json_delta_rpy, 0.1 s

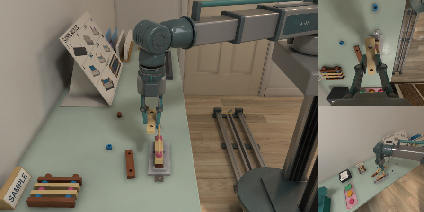R 667 415 124, 1 -1 -100, -100 1 -1, 21. Camera 649 1088 554, 0 -86 -50, -100 0 1

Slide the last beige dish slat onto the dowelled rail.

{"arm": {"position": {"x": -4.1, "y": 5.3, "z": 0.4}, "rotation": {"roll": 0.2, "pitch": -0.1, "yaw": 0.2}, "grip": 0.00}}
